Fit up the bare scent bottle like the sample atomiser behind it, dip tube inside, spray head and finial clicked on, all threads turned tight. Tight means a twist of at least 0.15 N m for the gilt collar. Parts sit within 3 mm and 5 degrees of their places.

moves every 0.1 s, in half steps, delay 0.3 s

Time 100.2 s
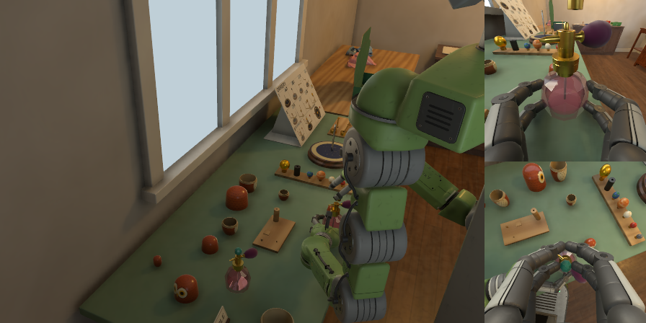C531 R580698534462583541570497571000t519494646i518507646m482517646r482484646e658667458 L581732531540529587591501458062t519538646i518460646m482462646r482537646e565682408

R499508498 Li504542486m503542485r503459485
R499508498 Li504542486m503542485r503459485
Li504542486m503542485r503459485
R501502497 Li504542486m503542485r503459485
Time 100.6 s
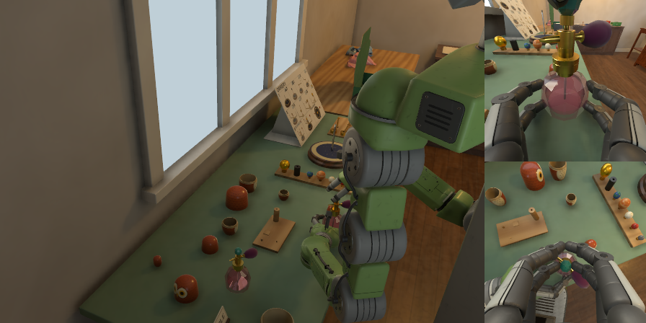C531 R579701535463583541570496571000t519494646i518507646m482517646r482484646e658668459 L581732531540529587591501458062t519538646i518460646m482462646r482537646e565682408

Li504542486m504542485r503459485
Lt499471492i504542486m504542485r503459485
Li504542486m504542485r503459485
Li504542486m504542485r504459485
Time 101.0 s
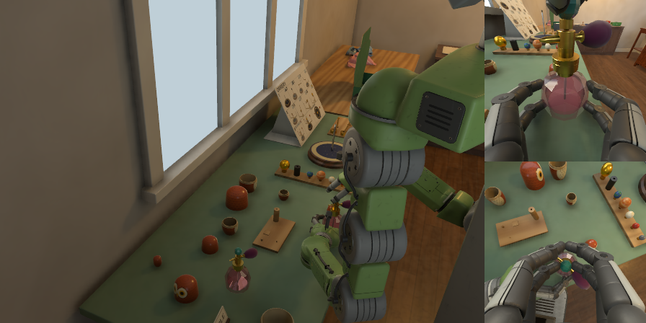C531 R579701535463583542570496571000t519494646i518507646m482517646r482484646e658668459 L581732531540529587591501458062t519538646i518460646m482462646r482537646e565682408

Li504542486m504542485r504459485
Rt500498500i500501499m500498499r500502499 Li504542486m504542485r504459485
R500500500t500490500i500509500m500502499r500497500 Li504542486m504542485r504459485
Rt500486501i500514501m500504501r500495501 Li504542486m504542485r504459485
R499496498t500488501m500504501r500495501 Li504542486m504542485r504459485
R501488497 Li504542486m504542485r504459485
R502480499i500503500 Li504542486m504542485r504459485
R502478499 Li504542486m504542485r504459485
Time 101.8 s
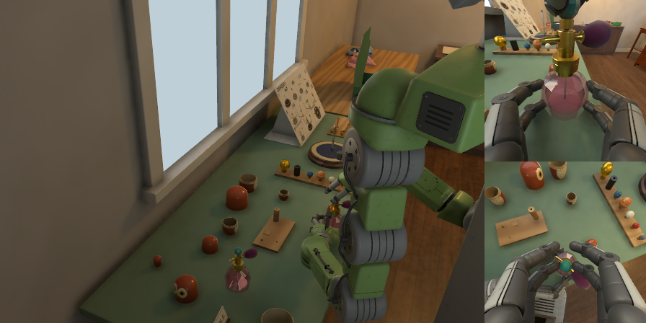C531 R579701535463583541570496571018t519483647i518517646m482520647r482481646e658668459 L581732531540529587591501458062t519538646i518460646m482462646r482537646e565682408

R502480499 Li504542486m504542485r504459485
R501488497 Li504542486m504542485r504459485
Li504542486m504542485r504459485
Li504542486m504542485r504459485
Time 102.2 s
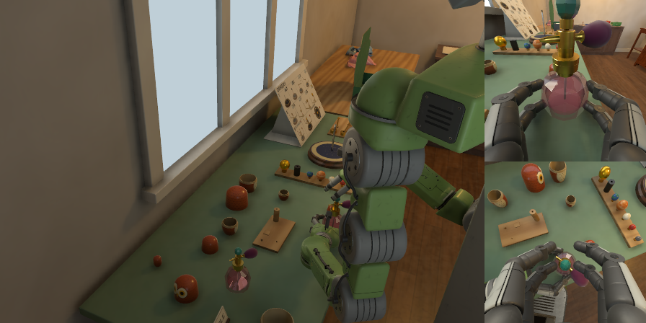C531 R579698535463583541570496571027t519479647i518521647m482521647r482479647e657667460 L581732531540529587591501458062t519538646i518460646m482462646r482537646e565682408

Li504542486m504542485r504459485
Rt500504500i500497500m500496500r500503500 Li504542486m504542485r504459485
R500498500t500506500i500495500m500494500r500505500 Li504542486m504542485r504459485
R500496500t500506500i500495500m500494500r500505500 Li504542486m504542485r504459485
Rt500506500i500495500m500494500r500505500 Li504542486m504542485r504459485
Rt500506500i500495500m500494500r500505500 Li504542486m504542485r504459485
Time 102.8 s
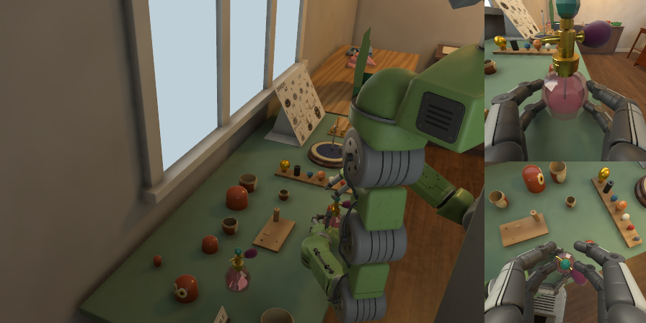C531 R579697535463583541570496571025t519480647i518521647m482521647r482479647e657667460 L581732531540529587591501458062t519538646i518460646m482462646r482537646e565682408

R501500497t500506500i500495500m500494500r500505500 Li504542486m504542485r504459485
Rt500506500i500495500m500494500r500505500 Li504542486m504542485r504459485
Rt500506500i500495500m500494500r500506500 Li504542486m504542485r504459485
R499502498i500494500m500494500r500506500 Li504542486m504542485r504459485
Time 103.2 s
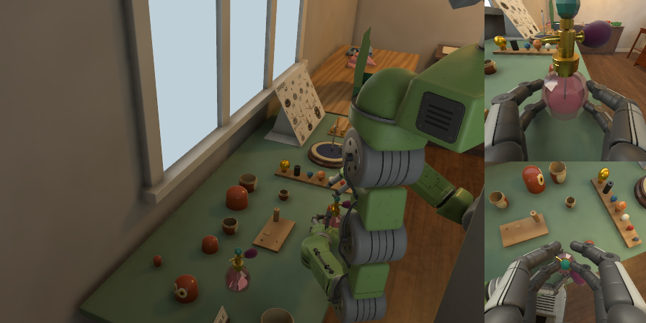C531 R579696535463583541570496571011t519488647i518515647m482513647r482485647e657667460 L581732531540529587591501458062t519538646i518460646m482462646r482537646e565682408

Ri500494500r500506500 Li504542486m504542485r504459485
R499502498t500506497i500493497m500492496r500507497 Li504542486m504542485r504459485
R501508497t500511494i500487493m500485492r500513493 Li504542486m504542485r504459485
R501516497t500506498i500495497m500493497r500506497 Li504542486m504542485r504459485
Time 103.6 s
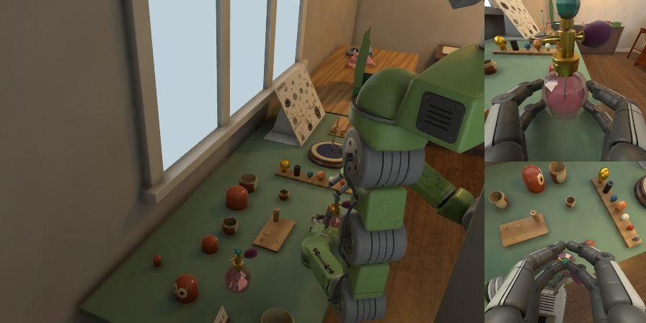C531 R580697535463583541570496571000t519495647i518509647m482507647r482492647e657667460 L581732531540529587591501458062t519538646i518460646m482462646r482537646e565682408

R501524497m500493497 Li504542486m504542485r504459485
R501532497t500504498i500495498 Li504542486m504542485r504459485
R501540497i500495498m500492497 Li504542486m504542485r504459485
R501546497t500503498 Li504543486m504542485r504459485
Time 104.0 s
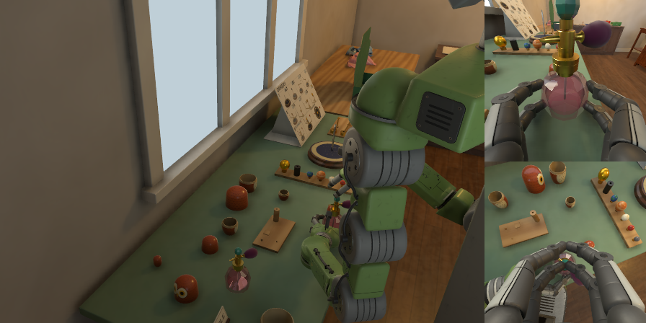C531 R579697535463583542570495571000t519496647i518508647m482506647r482492647e657667459 L581732531540529587591501458062t519538646i518460646m482462646r482537646e565682408

R501546497 Li504543486m504542485r504459485
R502544499 Li504542486m504542485r504459485
R502530499 Li504542486m504542485r504459485
R502516499 Li504543486m504542485r504459485
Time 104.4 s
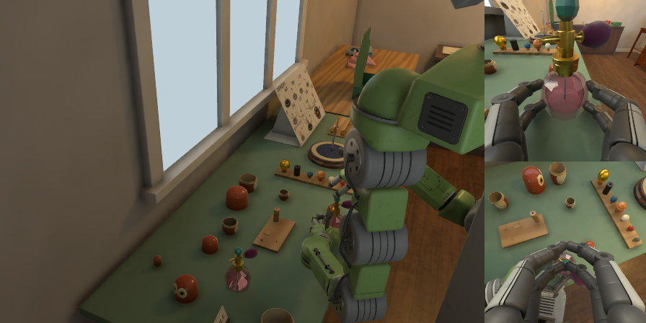C531 R579697535462582543570495571000t519496647i518508647m482507646r482492646e658668459 L581732531540530587591501458062t519538646i518460647m482462646r482537646e565682408

R502500499t500503498i500496498 Li504542486m504543485r504459485
R502490499 Li504542486m504542485r504459485
R500488500 Li504542486m504542485r504459485
Rt500502499 Li504542486m504542485r504459485
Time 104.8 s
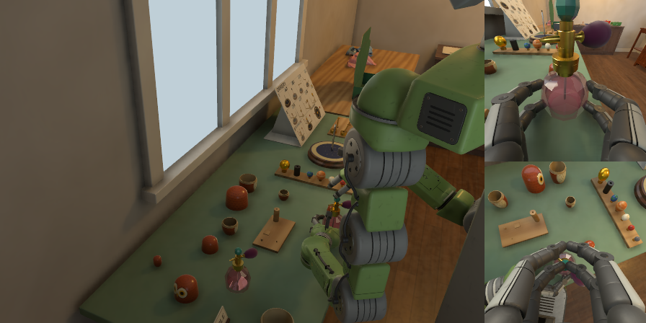C531 R579697535463583542570495571000t519496647i518508647m482507647r482492646e657668460 L581732531540530587591501458062t519538646i518460647m482462646r482537646e565682408

Rm500494498 Li504542486m504542485r504459485
Rr500505498 Li504542486m504542485r504459485
R499498498t500502499m500495498 Lt499478495i503533492m503533491r503468491
R501484497t500495500i500503500m500502499r500498499 L499500498t500492499i501512499m501512499r501489499
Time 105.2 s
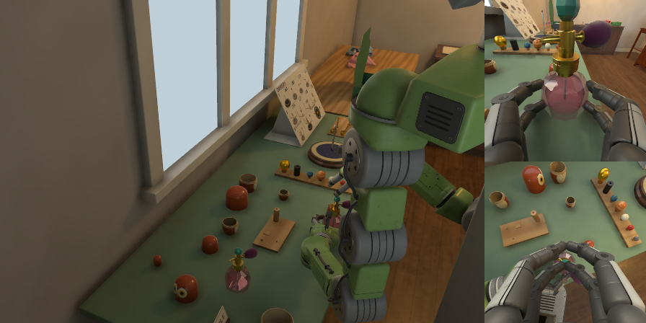C531 R580696535463583541570496571000t519496646i518508646m482505647r482493647e657667460 L581732531540530587591501458062t519538646i518460646m482462646r482537646e565682407

R503468497t500482501i500515501m500516500r500486500 Lt500501500i500499500m500499500r500501500
R509448490t500475500i500523501m500525500r500478500 Lt500501500i500499500m500499500
R514432483t500479500i500520500m500522500r500480500 L499500494t500501500i500499500m500499500r500501500
R519428479t500489500 L493496483t500501500i500499500m500498500r500501500
R519432479t500497500i500504500r500495500 L487490471t500505500i500495500m500495500r500506500
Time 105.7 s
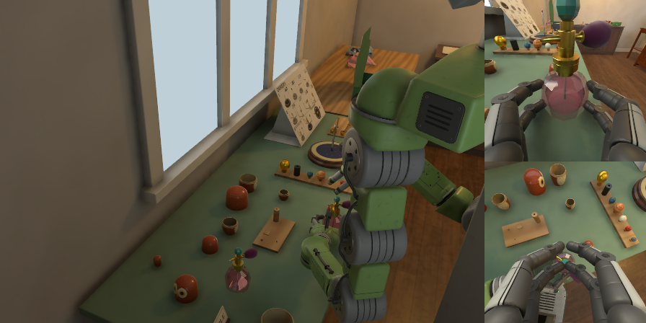C531 R580692535463583541570496571008t519489647i518512647m482509647r482489646e657666460 L581732531540530587591501458065t519540647i518458647m482461647r482539646e565682407

R514448481i500501500e497490503 L483480461t500511500i500490500m500489500r500511500
R510466487e496498506 L481474456t500512500i500489500m500488500r500513500
R506484493t500501500i500499500 L478462455i500494500
L478452455r500505500
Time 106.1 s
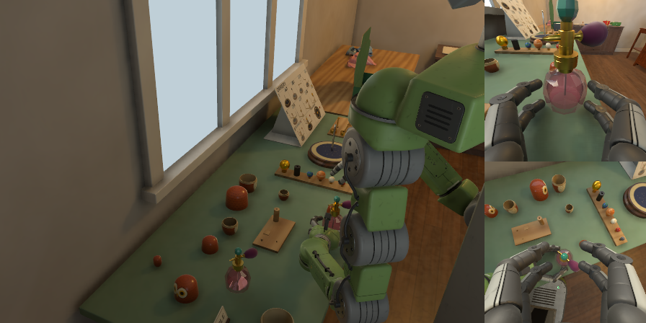C531 R583678531463583542570496571047t519468647i518531647m482530647r482470646e657662460 L579731528540529587591500458071t519543647i518456647m482458647r482541646e566681404

L485458465
L491472475
L495486489
hold
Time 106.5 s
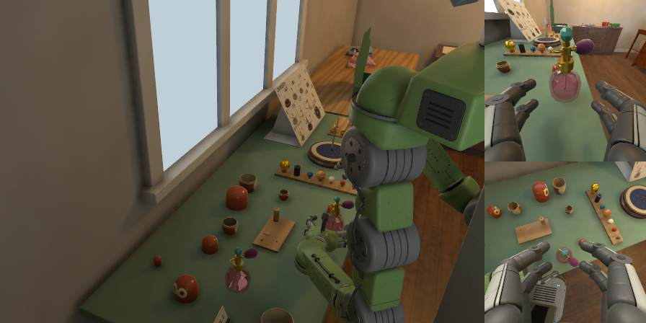C531 R585673529463583542570496571046t519469647i518531647m482531647r482470647e657662460 L574723518540529587591501458092t519554647i518446647m482446647r482553646e570678394

hold
L500500500
hold
hold
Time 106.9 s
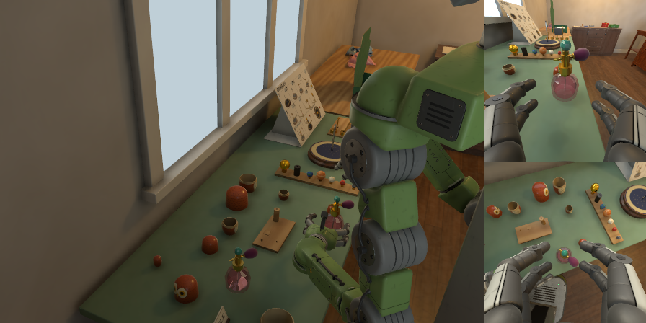C531 R585673529463583541570496571045t519469647i518531647m482531647r482470647e657662460 L573720515540529587591501458092t519554647i518446647m482446647r482554646e572677391

hold
hold
L499502498
hold
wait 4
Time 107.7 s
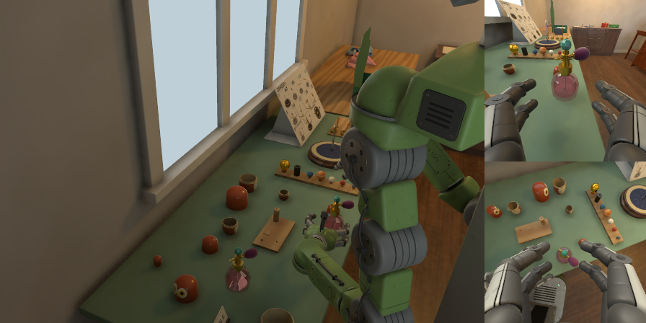C531 R585673529463583541570496571045t519469647i518531647m482531647r482470647e657662460 L573720515540529587591500458092t519554647i518446647m482446647r482554646e572677392

hold
hold
hold
hold
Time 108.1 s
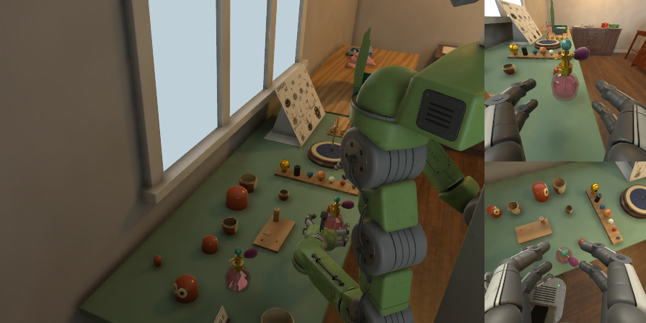C531 R585673529463583541570496571045t519469647i518531647m482531647r482470647e657662460 L573720515540529587591501458092t519554647i518446647m482446647r482554646e572677392

hold
hold
hold
hold
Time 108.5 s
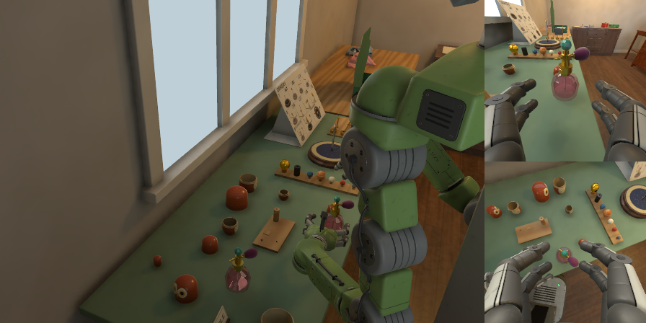C531 R585673529463583541570496571045t519469647i518531647m482531647r482470647e657662460 L573720515540529587591501458092t519554647i518446647m482446647r482554646e572677392

done
